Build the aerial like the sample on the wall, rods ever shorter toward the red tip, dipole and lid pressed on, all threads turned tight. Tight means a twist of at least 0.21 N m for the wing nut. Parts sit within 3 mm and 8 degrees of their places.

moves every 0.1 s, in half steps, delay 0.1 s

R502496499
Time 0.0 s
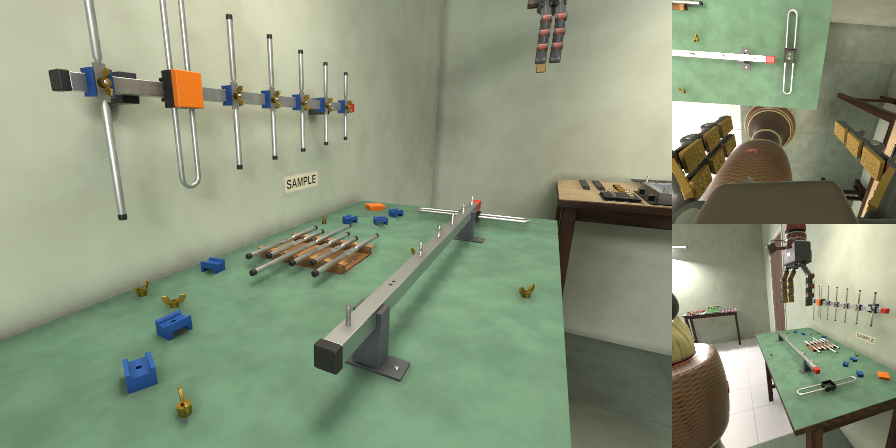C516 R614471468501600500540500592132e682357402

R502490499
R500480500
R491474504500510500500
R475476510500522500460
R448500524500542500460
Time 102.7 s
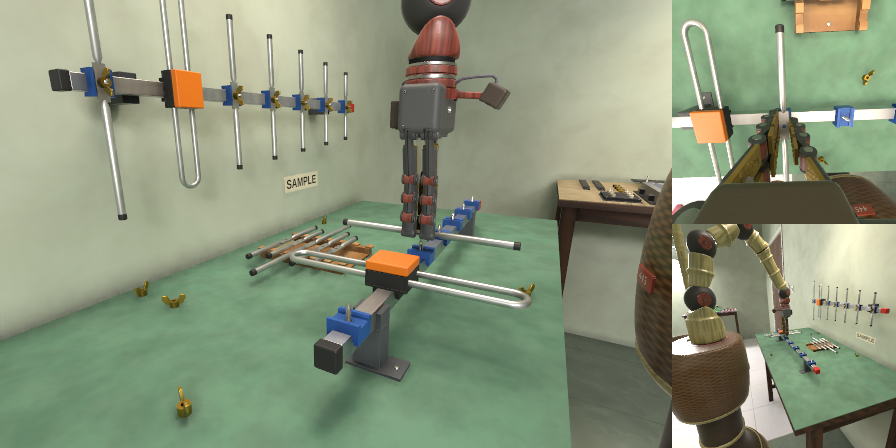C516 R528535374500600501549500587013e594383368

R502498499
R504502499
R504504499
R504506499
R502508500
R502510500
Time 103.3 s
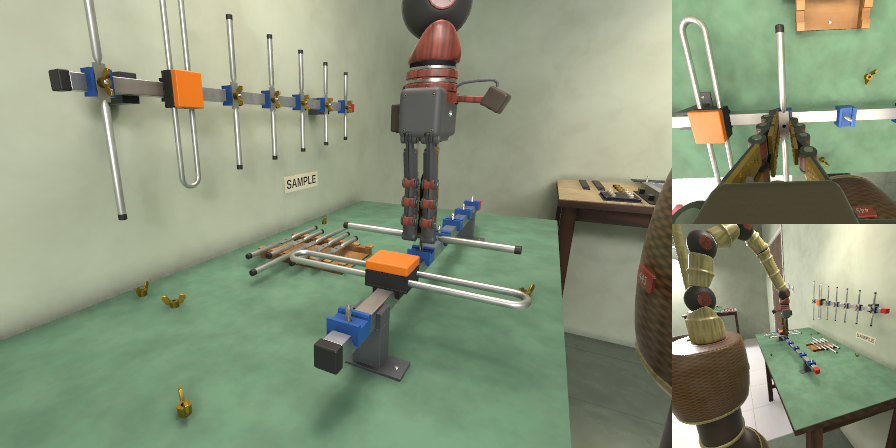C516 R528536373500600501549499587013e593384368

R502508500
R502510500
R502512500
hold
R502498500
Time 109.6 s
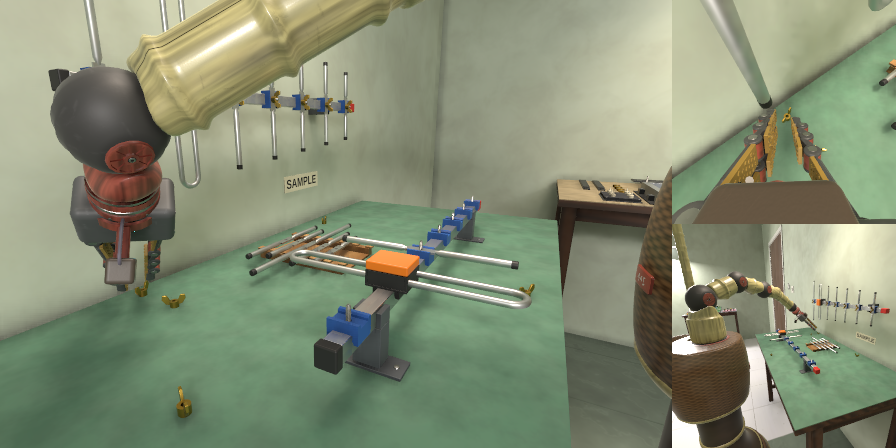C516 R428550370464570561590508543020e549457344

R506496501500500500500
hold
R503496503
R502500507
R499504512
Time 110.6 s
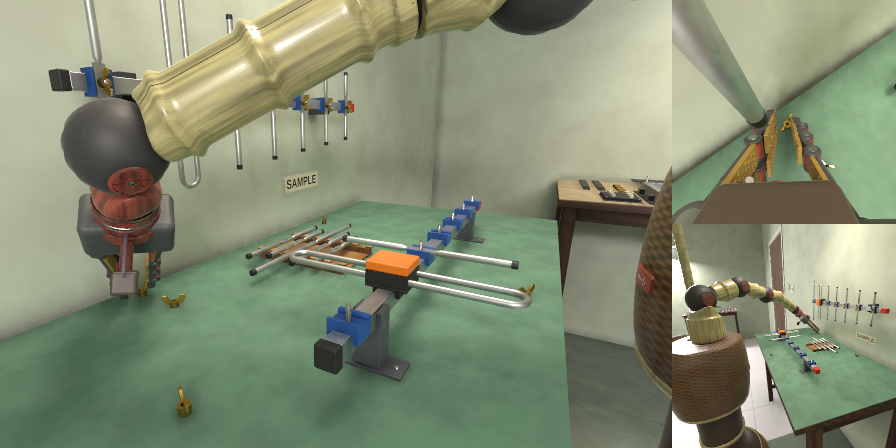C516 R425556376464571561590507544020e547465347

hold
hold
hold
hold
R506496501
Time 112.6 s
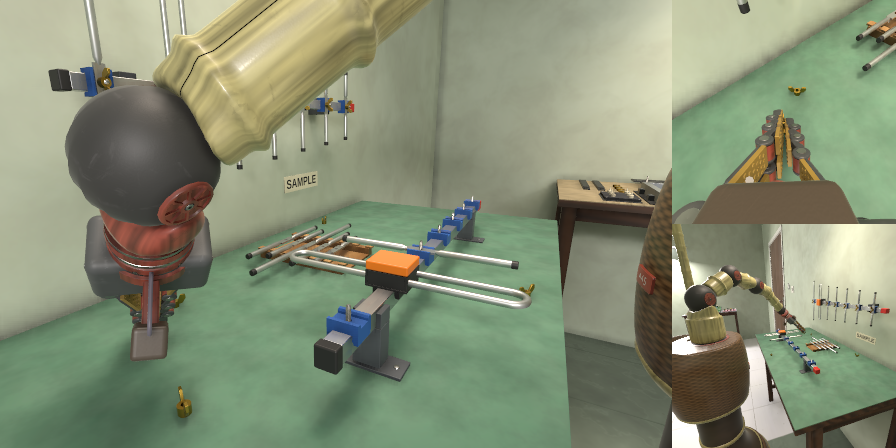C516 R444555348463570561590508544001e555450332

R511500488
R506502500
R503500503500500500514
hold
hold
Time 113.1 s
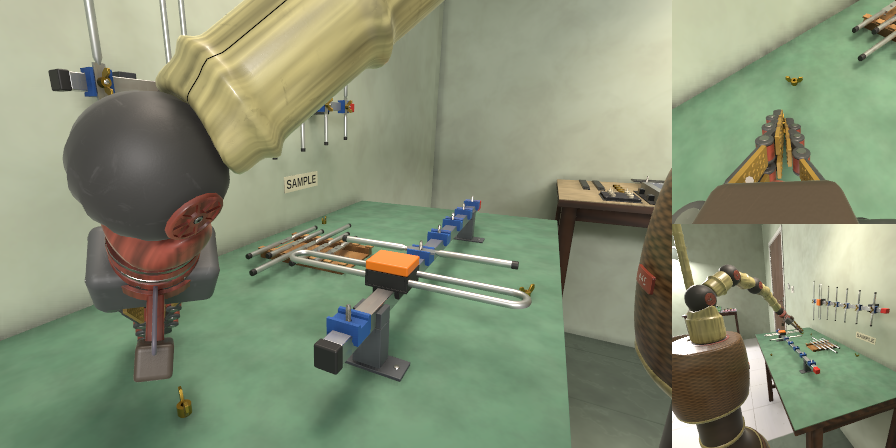C516 R446557346464570561590508544001e556450330

hold
hold
hold
hold
hold
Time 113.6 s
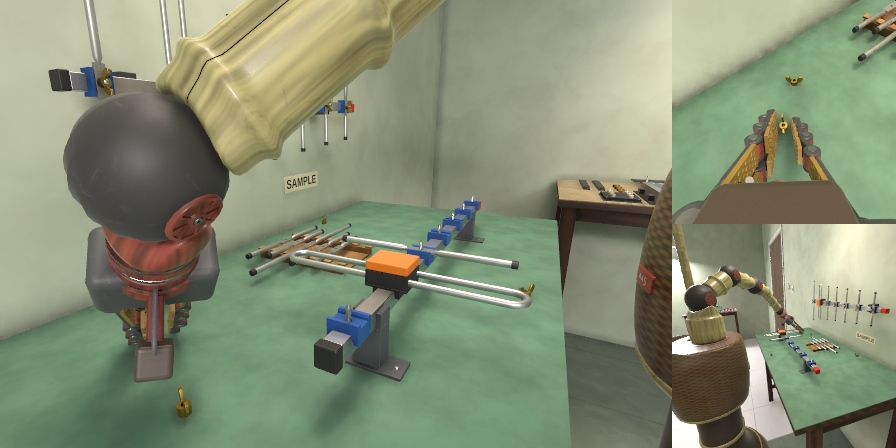C516 R446557346464570561590508544020e556450330

R504494501500500500504
R504486501
R504474501498500500500
R504468501494500499500
R503470503491500496500
R502482507482500489500
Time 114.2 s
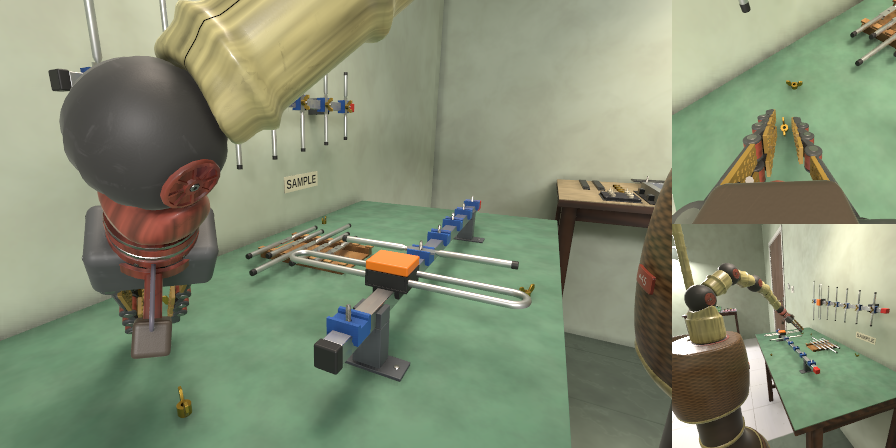C516 R447553346465572560590508543024e557446331

R500492508473500483500
R502498509466500479500
R502496509462500478500
R502496509460500477500
R500496508458500477500
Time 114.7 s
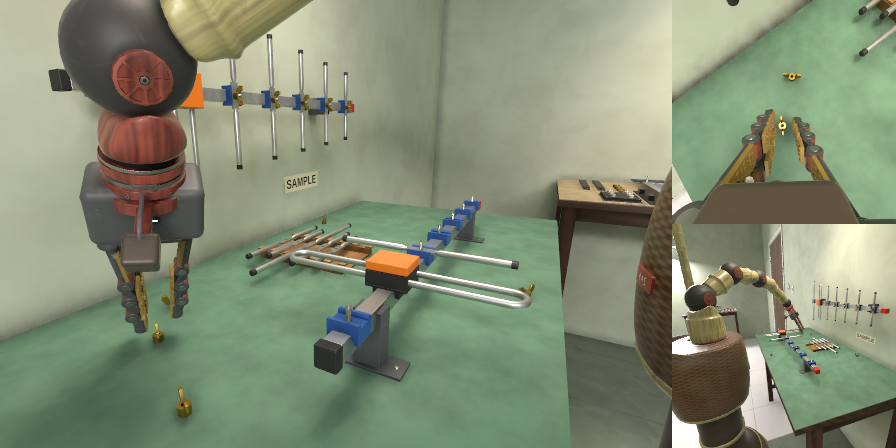C516 R446552348478590538591504542024e554440339

R500498508460500477500
R502496509462500478500
R504496507466500481500
R505496505472500487500
R505496503484500492500
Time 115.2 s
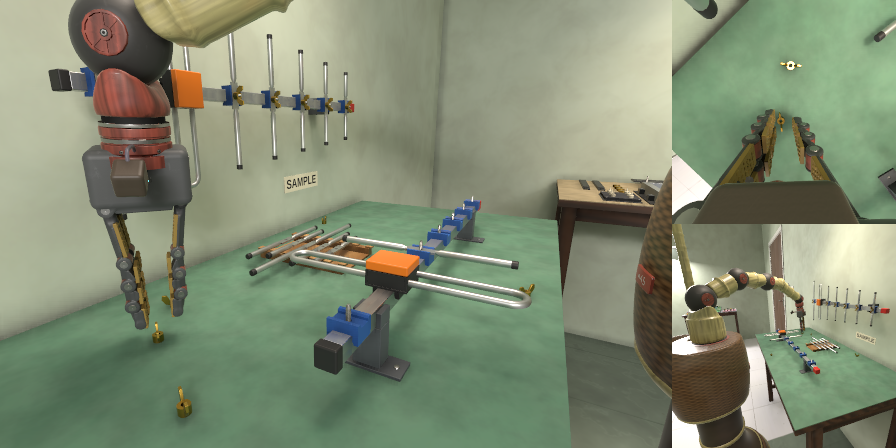C516 R445552349497600506591501541024e548445352

R506496501491500496500
hold
hold
R504496501500500500500
hold
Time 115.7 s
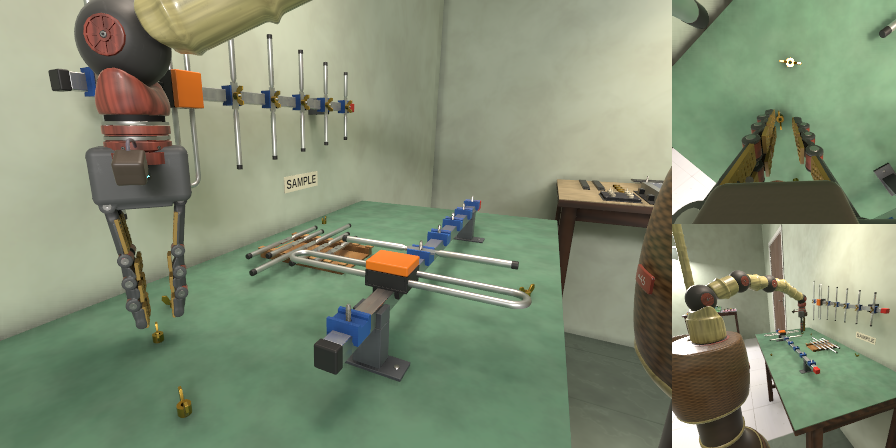C516 R446552349500600500591500541024e547449355

hold
R506494501
hold
R504496501500496500500
R499502498500490500500
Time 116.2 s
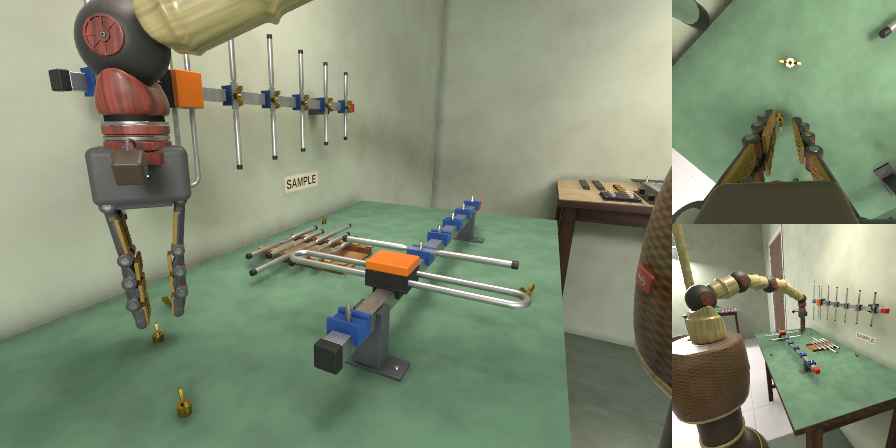C516 R445552350500600500591500541024e546449356

R499514496500488500500
R501528496500492500500
R502528499500496502500
R504518501500498502500
R506506501
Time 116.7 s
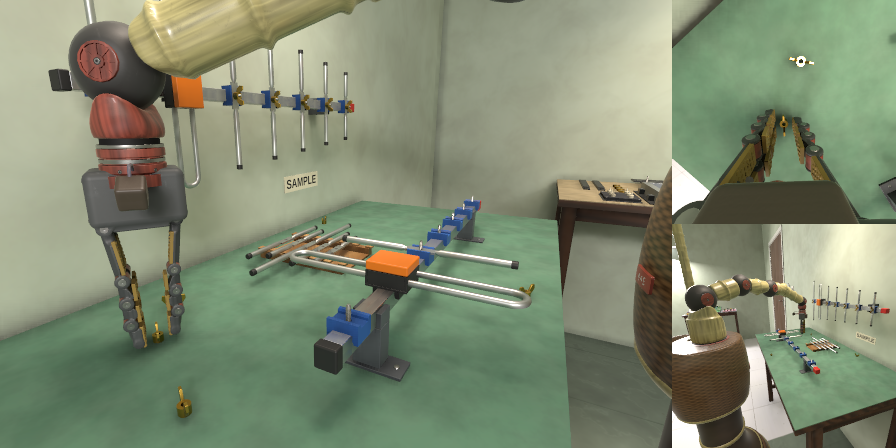C516 R444558349500600500588500547024e545456355

hold
hold
R506494501500500500483
hold
hold
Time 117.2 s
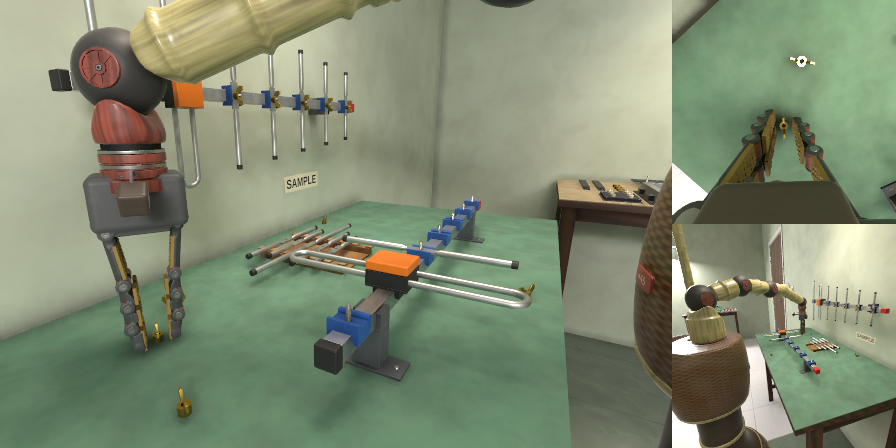C516 R444559349500600500588500548024e545457355

hold
hold
hold
hold
hold
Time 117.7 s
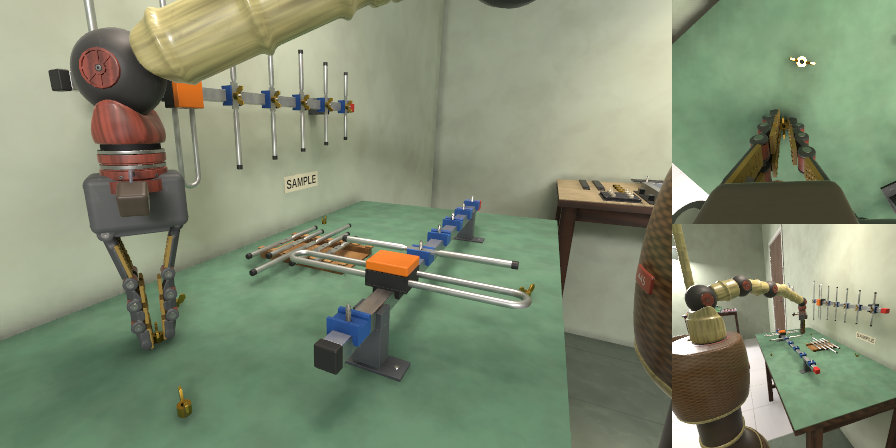C516 R444559349500600500588500548010e545457355

hold
R508496502500500500492
hold
hold
hold
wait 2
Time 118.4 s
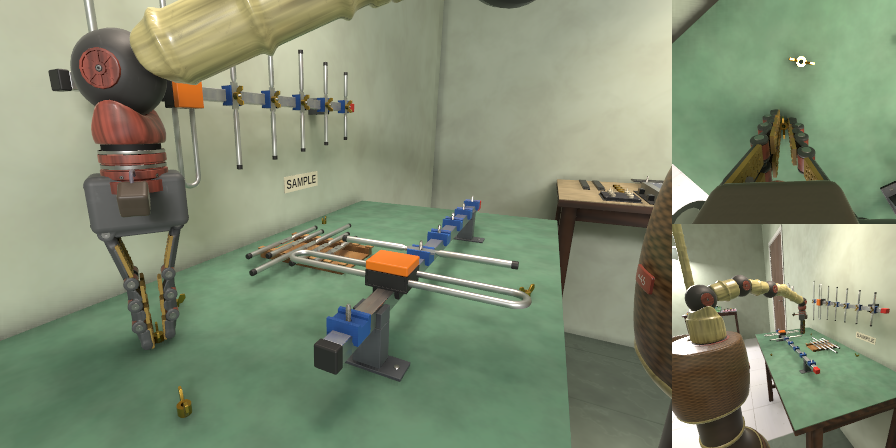C516 R444559349500600500588500548010e545457355

hold
hold
R508494500
hold
R508494500
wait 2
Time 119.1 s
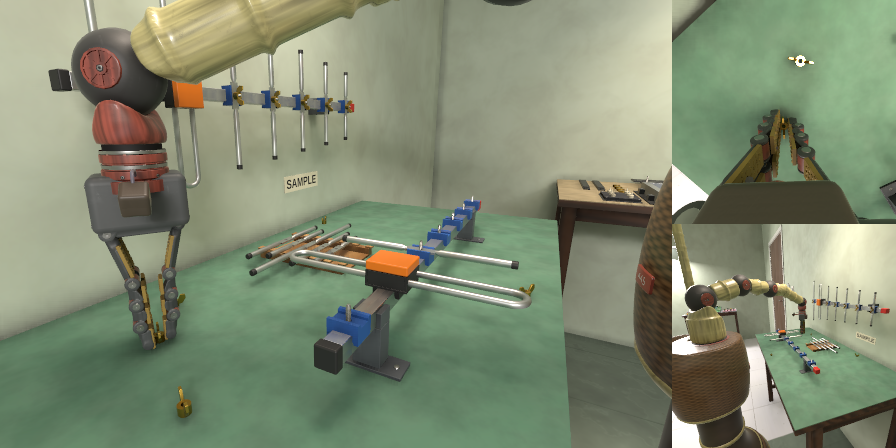C516 R445559349500600500588500548010e545456355

R506486501
R506474501
R510444502
R515418504
R531402508
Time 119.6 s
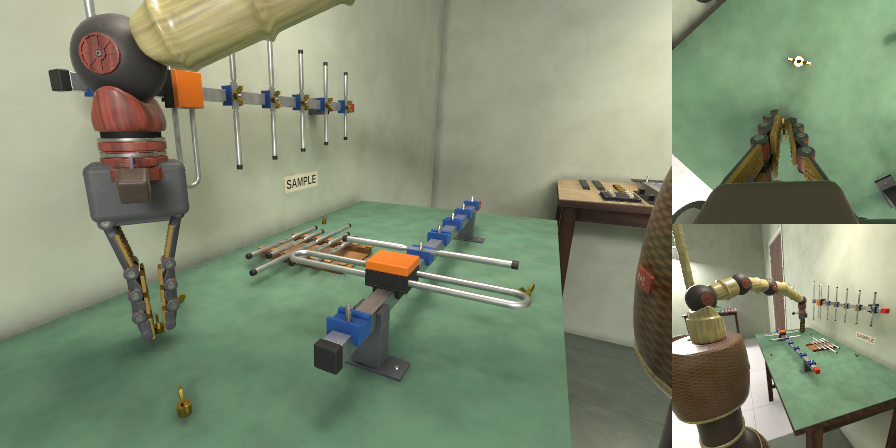C516 R445554349500600500588500548010e546451355

R552408515500498500500
R571426522
R586446526500496498500
R598466529
R611480535500496498500
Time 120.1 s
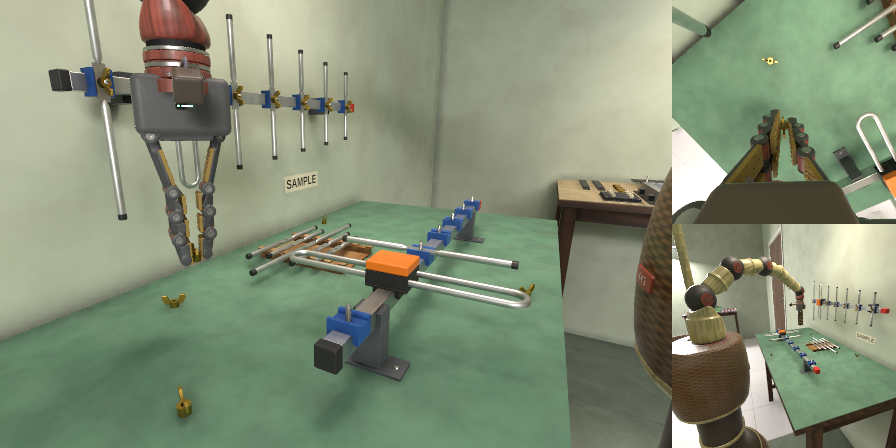C516 R459534353499600500587501549010e557421357

R626492539500496498500
R634496541500496498500
R634496541499494498500
R632498540499494498500
R630498542500496498500
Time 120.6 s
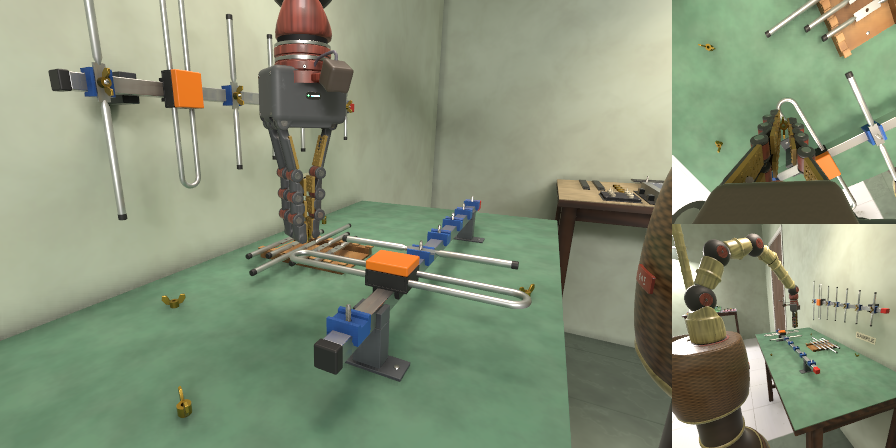C516 R491532363499600500585501553010e576397363

R628498541500496498500
R623498538500496498500
R602500530500496498500
R575502523
R542506513501498496500
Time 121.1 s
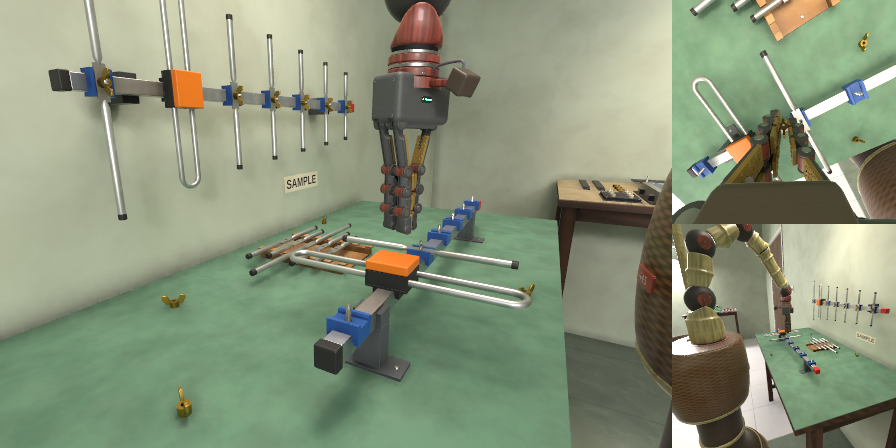C516 R523532372498600499583502556010e595384367

R517506506
hold
hold
hold
hold
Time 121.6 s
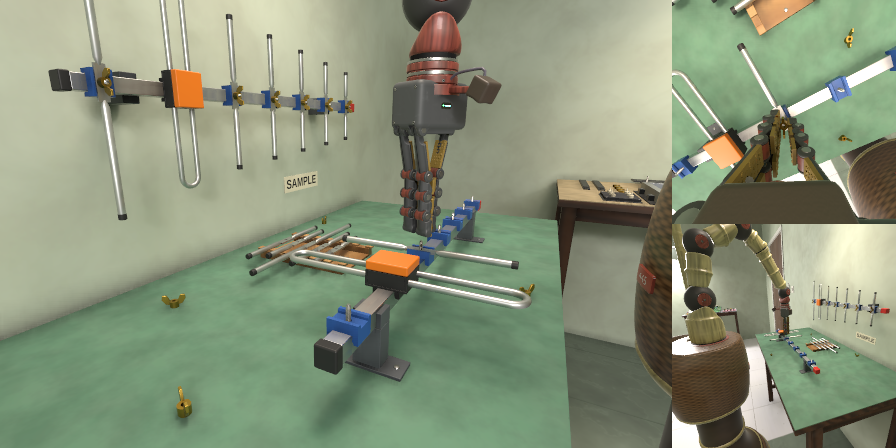C516 R528534374500600500582500557010e596384368

hold
hold
R500498500
hold
R500496500
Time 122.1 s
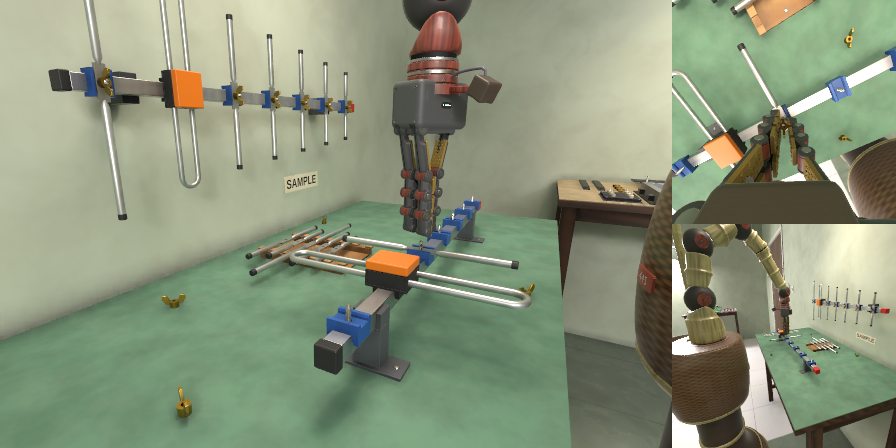C516 R528533374500600500582500557010e596384368

hold
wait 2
R504498501
R504500501
R504502501500504500500
R502504500500510500500
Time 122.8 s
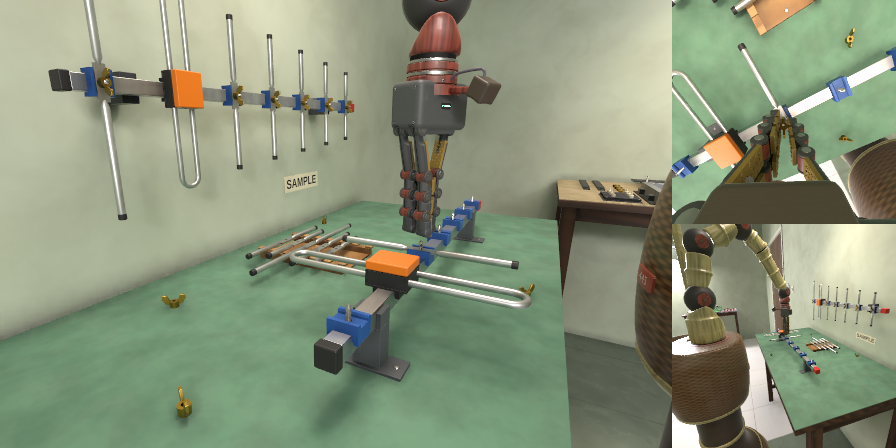C516 R528534374500600500583500556010e596384368

R501506502500520502500
R501506502500530502500
R504504501500538500500
R502500499500540500500
R502500499500540500500
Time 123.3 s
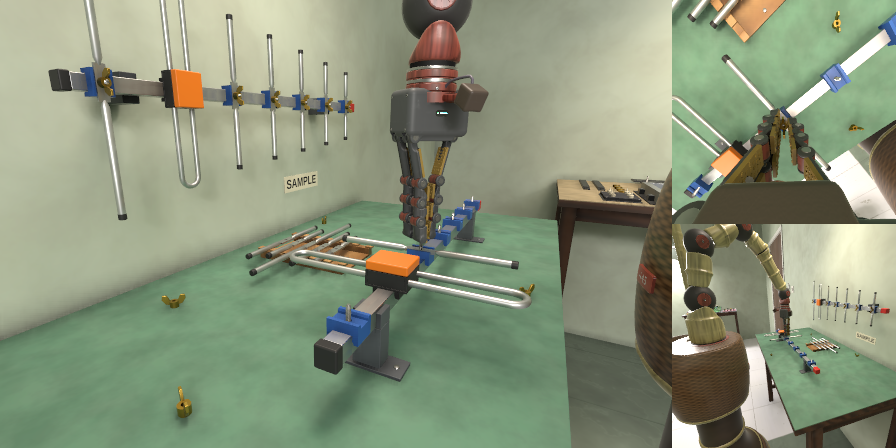C516 R528536374500600500594500534010e595385368

R506500500500538500500
R506500501500536500500
R503504503500530502500
R501508502500526500500
R501508502500522500504
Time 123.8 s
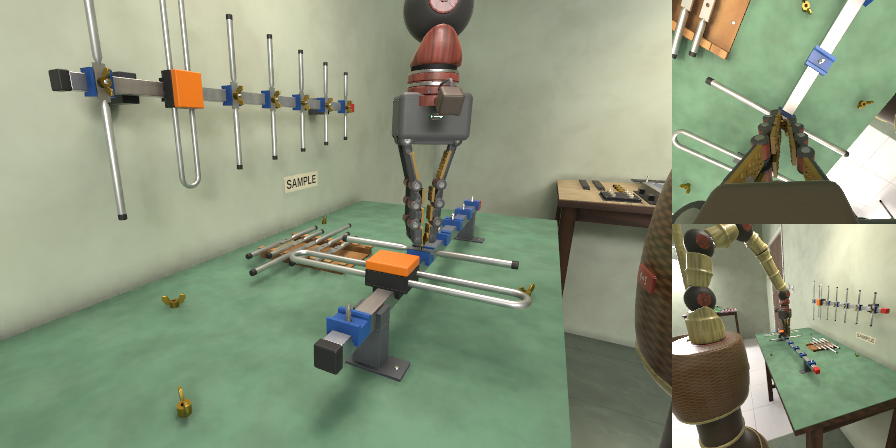C516 R528537374499600500600501502009e594385368

R501504502500512500500
hold
hold
hold
hold
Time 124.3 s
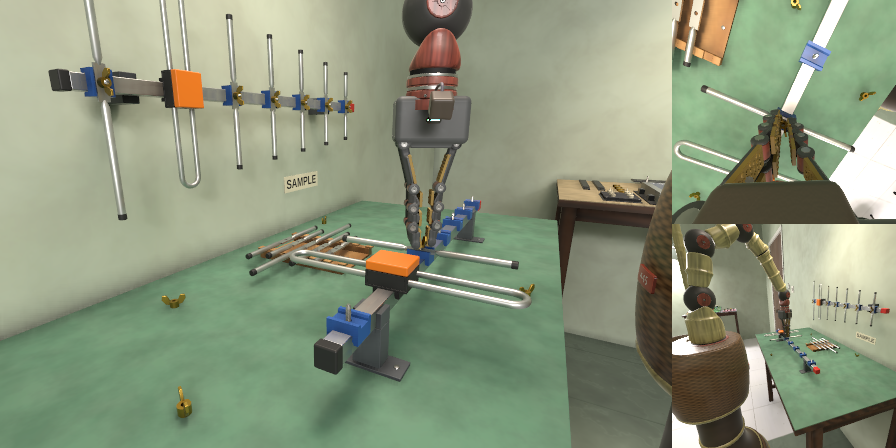C516 R528538373500600500600500494009e593386368

hold
R501500502500546500500
R502500500500592500500
R502500500500612500500
R502500500500614502511
R502500500500614502500
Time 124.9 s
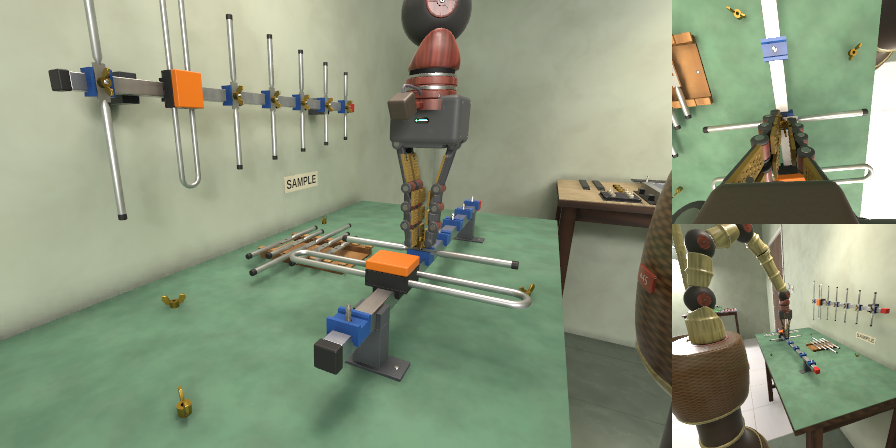C516 R528538373500600500577500436009e593386368

R504500501500606500500
R503500503500566500500
R506500501500524500500
R514494503
R523490506
